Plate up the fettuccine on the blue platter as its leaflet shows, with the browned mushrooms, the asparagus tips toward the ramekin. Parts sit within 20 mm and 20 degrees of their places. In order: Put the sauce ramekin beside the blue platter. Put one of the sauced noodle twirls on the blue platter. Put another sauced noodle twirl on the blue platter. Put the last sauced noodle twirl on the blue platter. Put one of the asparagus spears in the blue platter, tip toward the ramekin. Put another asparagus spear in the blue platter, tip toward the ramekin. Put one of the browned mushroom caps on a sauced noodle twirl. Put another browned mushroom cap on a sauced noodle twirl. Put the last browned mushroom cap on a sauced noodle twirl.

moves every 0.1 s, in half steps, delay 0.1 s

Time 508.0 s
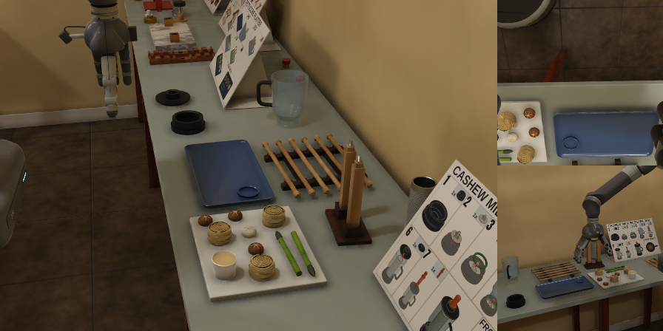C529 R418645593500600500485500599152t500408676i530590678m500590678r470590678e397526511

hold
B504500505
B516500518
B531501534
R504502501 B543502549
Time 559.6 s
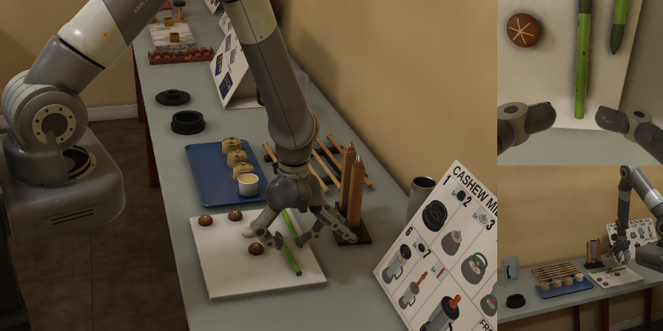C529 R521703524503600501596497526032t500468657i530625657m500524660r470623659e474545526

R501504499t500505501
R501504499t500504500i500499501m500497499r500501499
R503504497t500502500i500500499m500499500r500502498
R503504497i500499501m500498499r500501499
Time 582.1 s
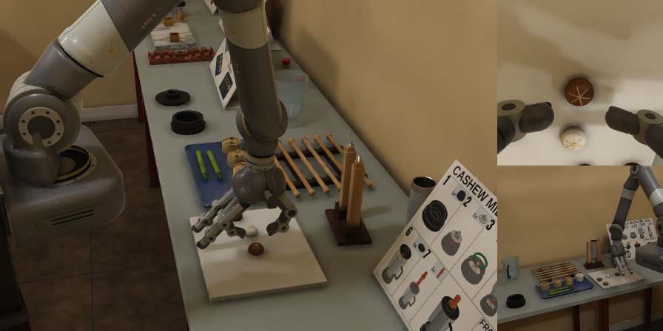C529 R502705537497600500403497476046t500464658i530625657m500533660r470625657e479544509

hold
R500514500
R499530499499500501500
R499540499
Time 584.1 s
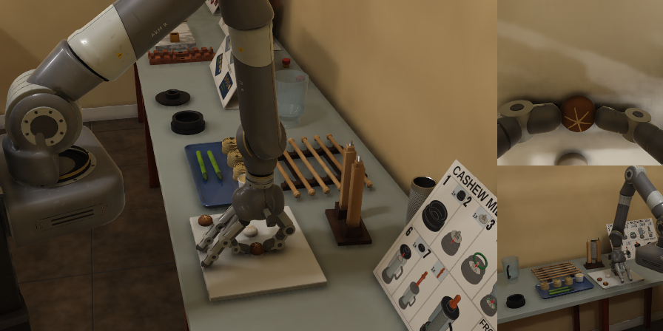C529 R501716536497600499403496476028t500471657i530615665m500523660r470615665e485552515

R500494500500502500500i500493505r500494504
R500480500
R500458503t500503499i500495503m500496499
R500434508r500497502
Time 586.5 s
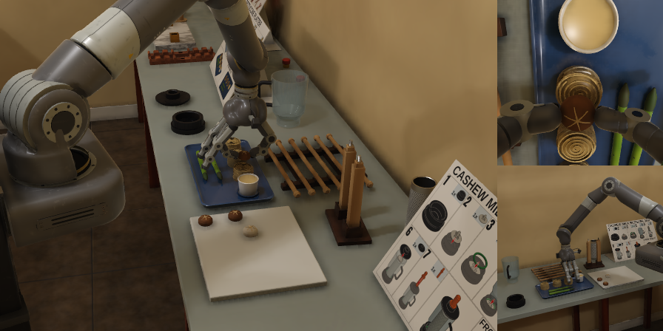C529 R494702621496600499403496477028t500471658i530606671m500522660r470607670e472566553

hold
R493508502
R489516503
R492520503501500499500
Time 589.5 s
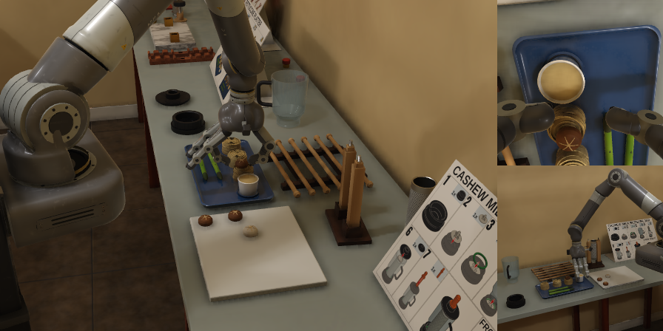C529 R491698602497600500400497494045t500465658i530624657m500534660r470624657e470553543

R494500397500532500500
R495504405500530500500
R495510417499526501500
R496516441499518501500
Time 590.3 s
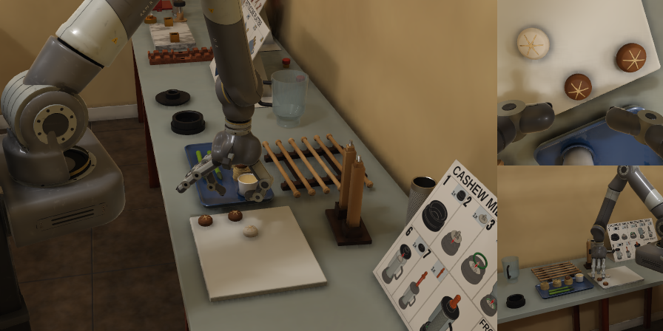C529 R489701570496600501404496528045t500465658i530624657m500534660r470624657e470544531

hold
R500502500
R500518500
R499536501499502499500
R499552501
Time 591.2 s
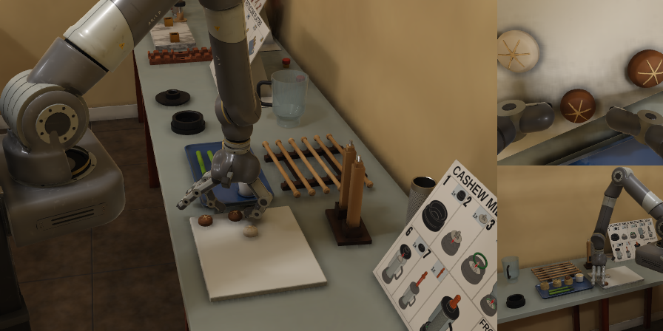C529 R489714570497600501404496529045t500465658i530624657m500534660r470625657e474553538

hold
R497502500t500499500
Rt500505500m500496500
Rt500513500m500488500
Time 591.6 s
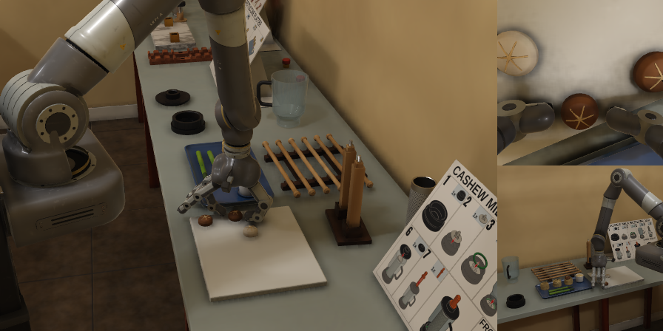C529 R489716570497600501404497529045t500465657i530624657m500534660r470625657e474554539

Rt500513501
Rt500510500m500489500
Rt500497500i500499501m500499499r500499501
Rt500497499i500495504m500497498r500495505
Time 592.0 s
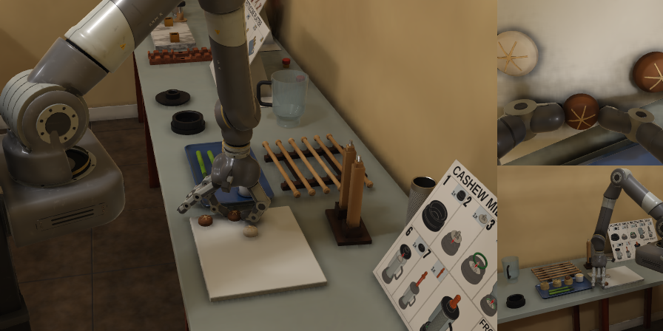C529 R489716570497600501404497529028t500474658i530624657m500525661r470624657e474554539

Ri500493506m500498497r500493506
Rt500502499i500492506m500495498r500493506
Rt500502500i500493505m500496499r500493506
Ri500493505r500492506
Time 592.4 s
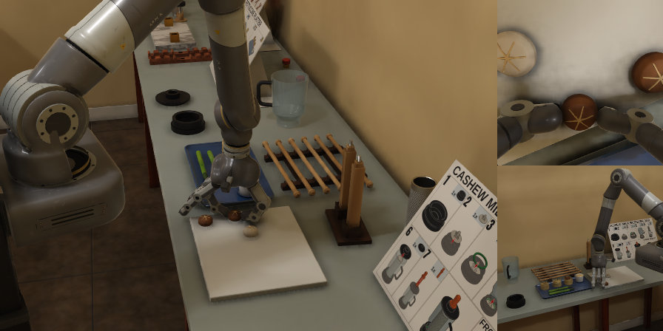C529 R489716570497600501404497529029t500472657i530618662m500524659r470618662e474554539

Ri500494504r500495504
R500498500i500495504r500498501
R500486500i500495504
R501468499499500501500t500503499i500495504r500501499
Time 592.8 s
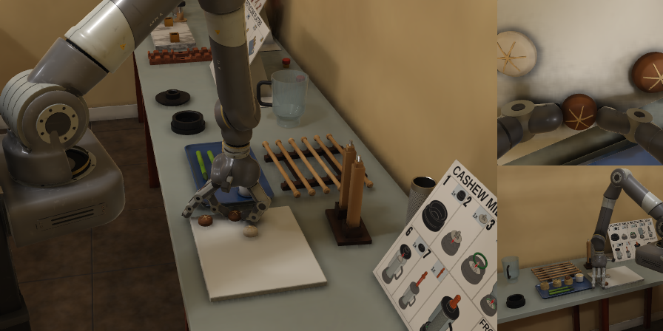C529 R489716570497600501404497529028t500472657i530611667m500524660r470613667e474554539

R501444499
R502430507
R500436540500502500500e467464491
R499452572500508500500e470486516
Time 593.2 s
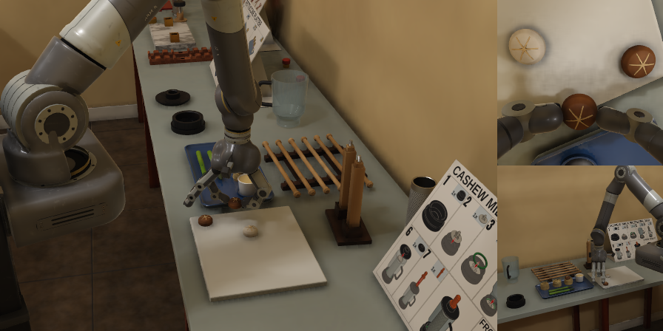C529 R489705571497600501404497529028t500473657i530607670m500524660r470609669e471546533

R500474598499512501500e479508538
R500492606499516501500
R500500609500520500500
R500500609501522499500
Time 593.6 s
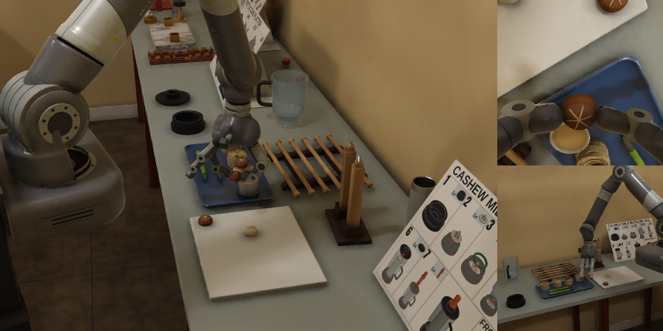C529 R489698590496600501407496537028t500473657i530607671m500524660r470610669e466547540

R500500606501522499500
R500500606500522500500
R500500606500520500500
R501502605501520499500
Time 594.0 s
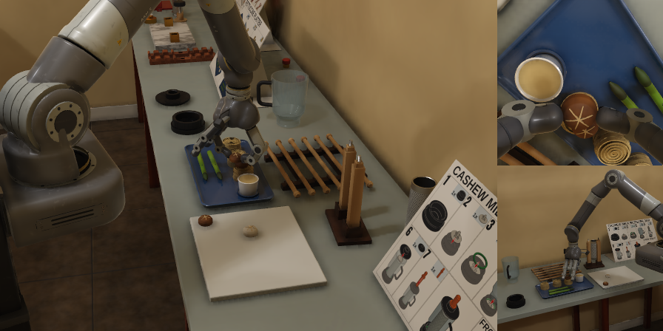C529 R489698614497600501415497552028t500473657i530607671m500524660r470610669e463556553

R501504599501520499500
R500508589503516500500
R501516559503510500500
R502520530501506499500
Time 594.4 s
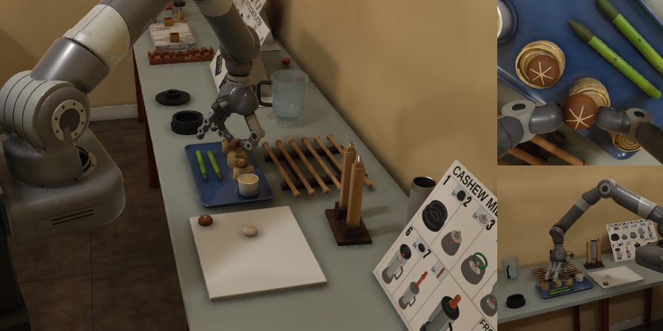C529 R489699637497600502424496565028t500473657i530607671m500524660r470610669e460570566

R500514511501504499500
hold
hold
hold
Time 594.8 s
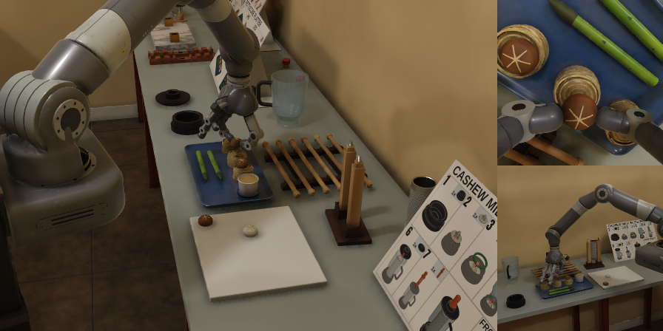C529 R489702640497600502425497567028t500473657i530607671m500524660r470610669e460572567

R501508499
R503518497503498500500
R503522497
R501518499500500500500
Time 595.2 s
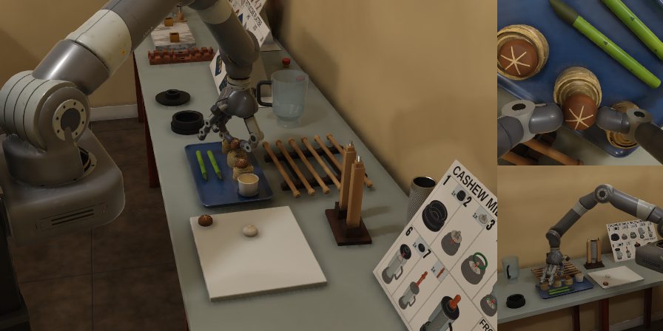C529 R489704639497600503425496566028t500473657i530607671m500524660r470610669e460573567

R500516500
R500514500t500502499m500497499r500503498
R501508499t500501500m500499500r500501499
Rt500499500m500501500r500501500
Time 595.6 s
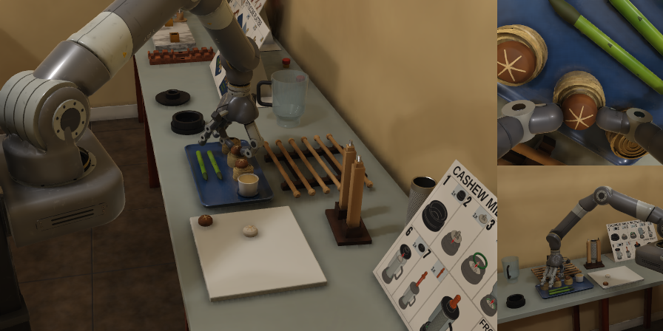C529 R489708639497600503425496566028t500473657i530607671m500524660r470610669e461575568

R500500500t500498500m500502500
Rt500496500m500503500r500499501
Rt500495500m500504500
Rt500495500i500509494m500506500r500507495
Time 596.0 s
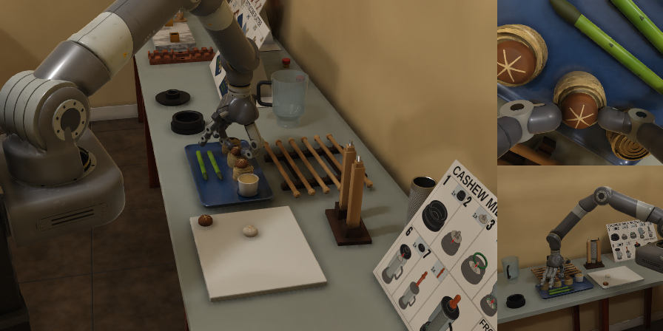C529 R490708639497600503425496566032t500471658i530607671m500526660r470610669e461575568

Rt500496500i500513491r500508494
Ri500513490r500508494
Ri500509492r500507494
Rr500506495
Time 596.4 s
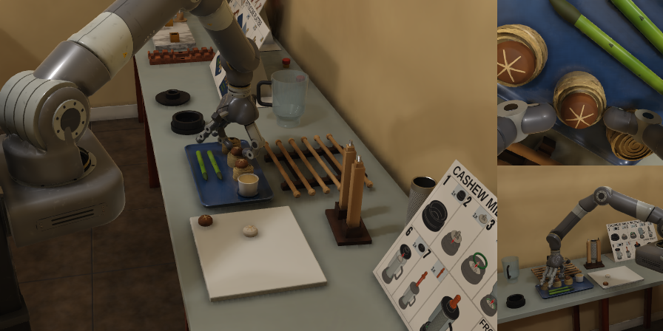C529 R490708639497600503425496566042t500466657i530619662m500532660r470617664e461575568

Rr500505496
Ri500505496r500505496
hold
hold
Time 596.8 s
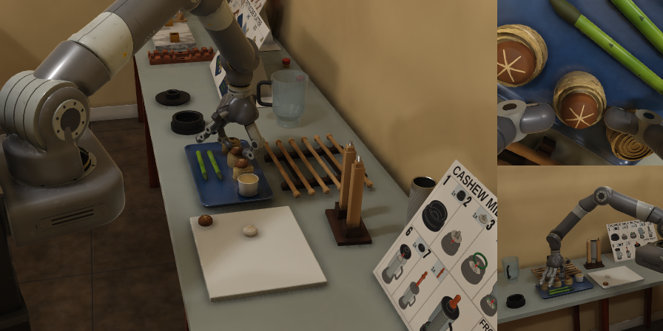C529 R490708639497600503425496566043t500465657i530620662m500532660r470623659e461575568

R500484500i500504496
R499468496t500499501m500501500r500501499
R494458477
R490456453t500499500i500504496m500501500
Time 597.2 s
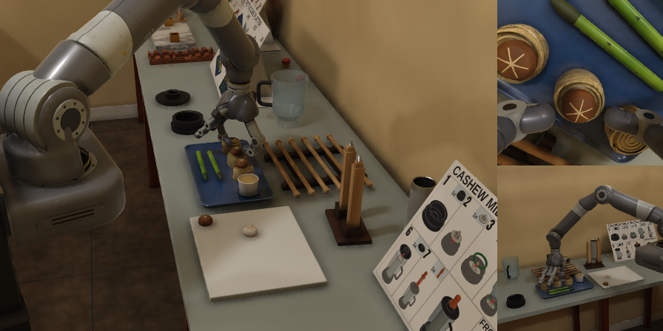C529 R489704639497600503425496566044t500465658i530621660m500533660r470624657e460570566

R482468427
R476484407
R475496397e488440461
R473500396e488446461
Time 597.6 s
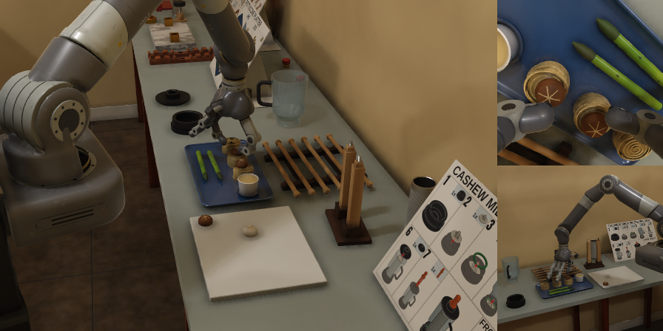C529 R485698621498600503425496566045t500464658i530621660m500533660r470625657e458555556

R476500396e494452458
R476500396e495456456
R476500396e495460456
R475500397e497464458
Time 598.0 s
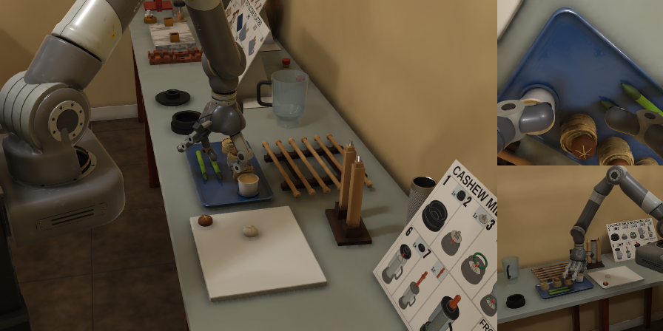C529 R480698598498600503425496566045t500464658i530621660m500533660r470625657e457545547

R475500397e498466459
R475504397e498472462
R476512404e502482469
R479520415e508492480
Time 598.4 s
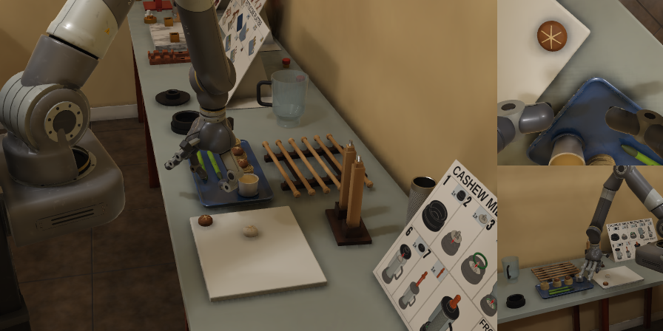C529 R475699578497600503425496566045t500464658i530621660m500533660r470625657e457540540

R487526442e511504497
R493528468e511514508
R497518489e507510507
R499504499e501504504
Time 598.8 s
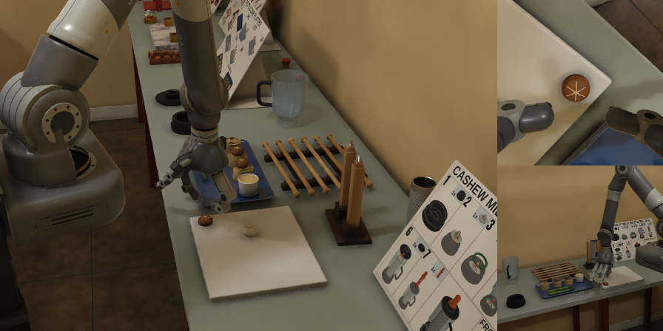C529 R471704565497600503425496566045t500464658i530621660m500533660r470625657e459541538

Re499500501
hold
R500502500
R500516500499502499500
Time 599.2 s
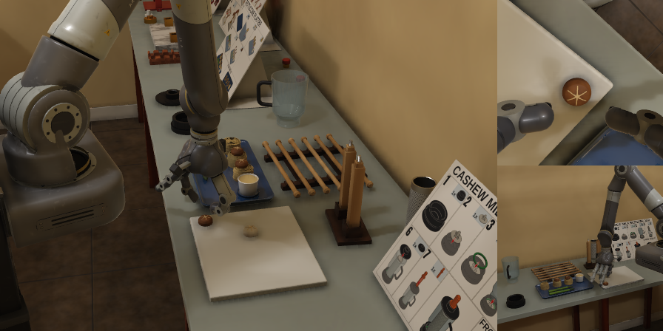C529 R471704565497600503425496566045t500464658i530621660m500533660r470625657e459541538

R501530499
R501540501
R503544500
R501536499
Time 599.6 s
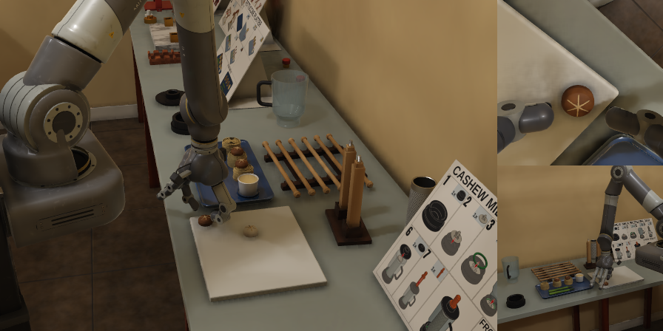C529 R472711565498600502426497567045t500464658i530621660m500533660r470625657e461545543

R500524500
R500512500
hold
Rt500507501i500503497m500491500
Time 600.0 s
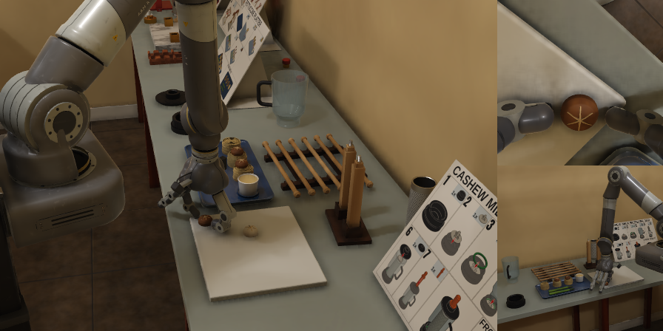C529 R472716565498600502426497567045t500465657i530621660m500533660r470625657e464550546

Rt500513501m500488500
Rt500513501m500488500
Rt500510501m500495500
Rt500497499i500503497m500497498r500499501
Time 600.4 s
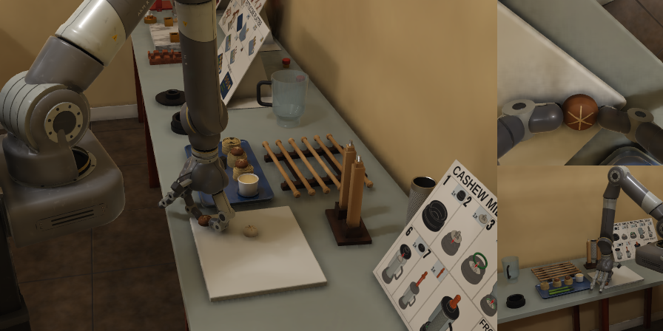C529 R472716564498600502426497567028t500474659i530620661m500525661r470625657e463550546

Rt500497499i500500499m500496497r500494505
Ri500498502r500493506
Rt500501500i500497502m500494498r500492506
Ri500498501r500492506
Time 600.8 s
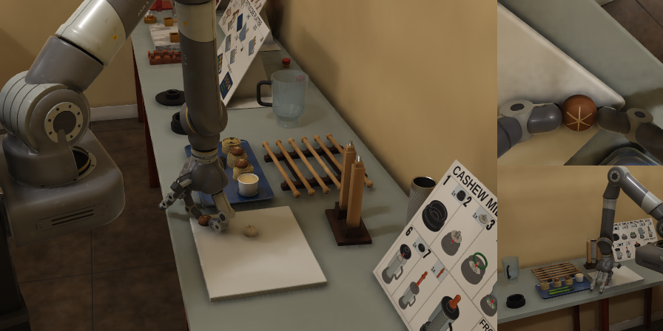C529 R472716565498600502426497567030t500471657i530616664m500524660r470619662e463550546

Rm500495499r500492506
Ri500502499r500492505
R500494500
R500480500500498503500r500496502
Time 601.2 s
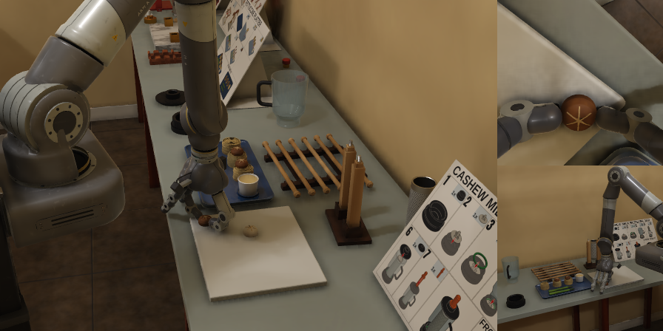C529 R472716565498600502426497567029t500471657i530611668m500524660r470609669e463550546

R501458501m500497499r500498501
R502434507i500502499r500501500
R503430528r500502499
R508440564i500501499r500502499
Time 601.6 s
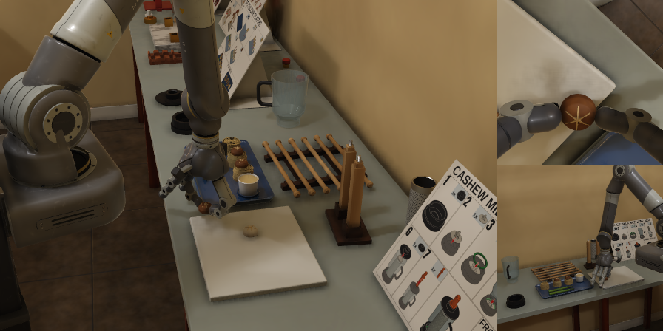C529 R472705566497600502425496566029t500471658i530615665m500523660r470608670e461543540

R512460590t500502499
R514480603
R514494606r500499501
R515500607r500499500
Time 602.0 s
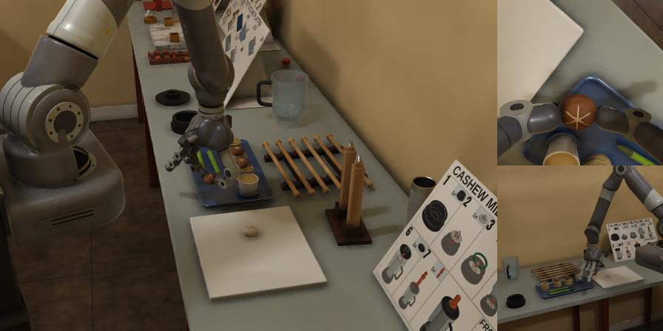C529 R475697586497600502425496566029t500471658i530612667m500523660r470609669e456541541

R515500607r500500499
R514500606i500504497r500502499
R514500606
R515500604
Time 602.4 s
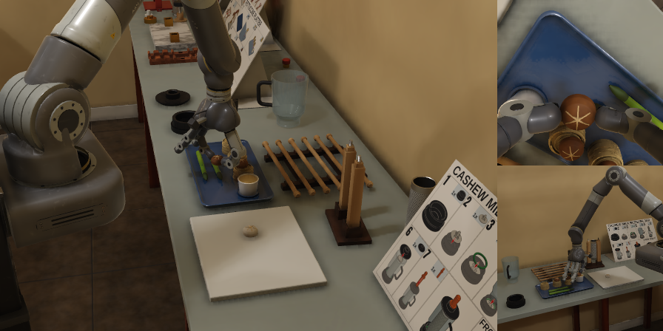C529 R478698612496600501425497566029t500471658i530613667m500523660r470610668e456552554

R517500606
R514500606
R514502606
R514502606
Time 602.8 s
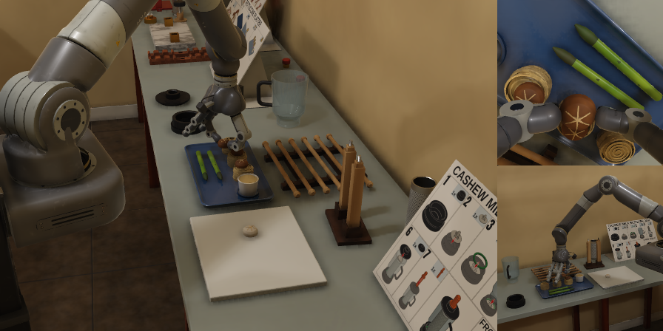C529 R481698633496600501425497566029t500471658i530614666m500523660r470610668e456561562

R514504603
R514506595
R511512575
R506520545
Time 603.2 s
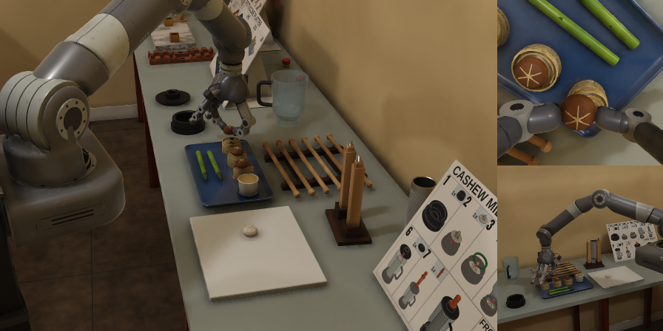C529 R484699654496600501425497566029t500471658i530614666m500523660r470610668e455578573

R503520520
R503510506
Rm500498500
hold
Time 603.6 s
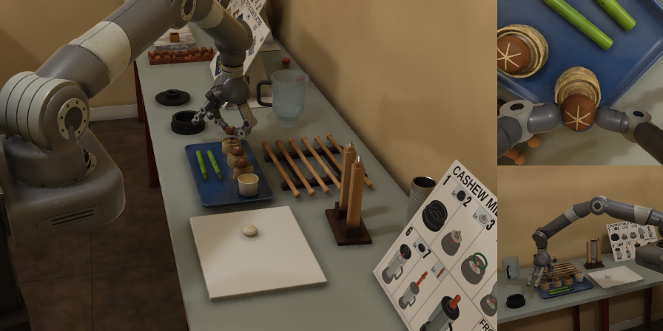C529 R485702659497600502425496566029t500471658i530614666m500524660r470610668e455587576

hold
R506506506501500499500
R511512511
R509520508501500499500
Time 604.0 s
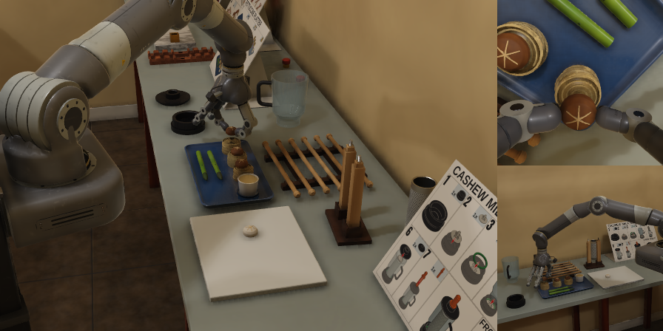C529 R486703660497600502425497566029t500471658i530614666m500524661r470610668e455589577

R503522503
R499520499
R500516500t500501499r500500499
Ri500501500m500499500r500500499
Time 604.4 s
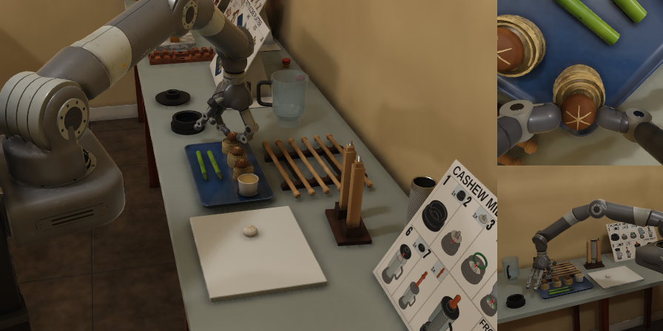C529 R486707660498600503425497566029t500471658i530614666m500524661r470610668e455592577

Rt500499500m500501500r500501500
Rt500498500m500502500r500501500
Rt500496500i500499501m500504499
Rt500495500i500500501m500505500
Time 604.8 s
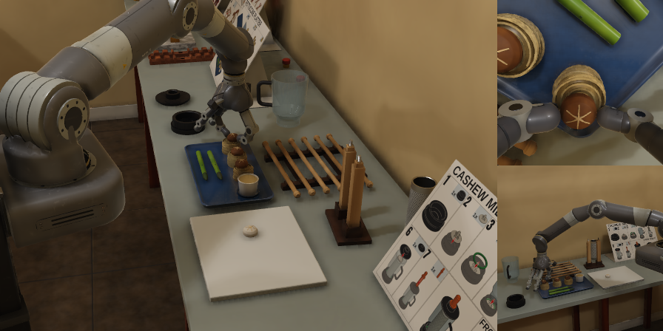C529 R486708660498600503425496566032t500470658i530614665m500526661r470611668e455592577

Ri500505496m500507499r500507495
Ri500507494r500510492
Ri500508493r500511491
Ri500508493m500501500r500508494
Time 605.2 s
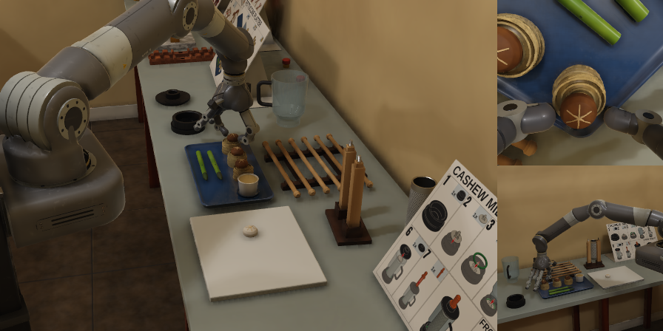C529 R486708660498600503425496566043t500466658i530617664m500532660r470617663e455592577

Ri500508493r500505496
Ri500505496r500503498
Ri500505496
hold
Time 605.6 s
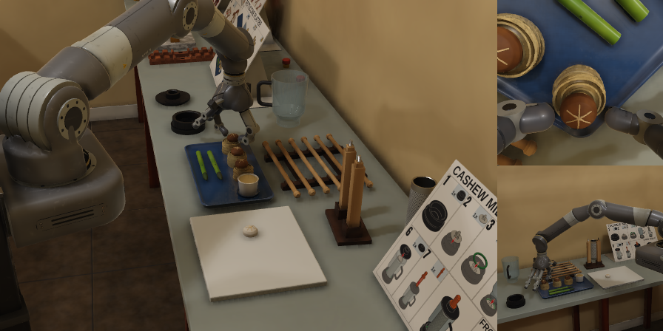C529 R486708660498600503425496566044t500465658i530623658m500533660r470624657e455592577

hold
R500488500r500502498
R501474499499502501500t500498501m500503502r500502498
R501456499t500494509m500512515
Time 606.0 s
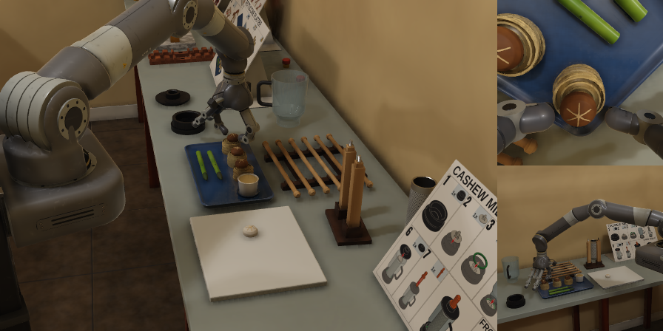C529 R486705660497600502425496567045t500465658i530623658m500533661r470623659e455591577

R499442496t500488517m500508514
R491428483m500505509
R485422466499500499500m500503504
R478426448t500498502
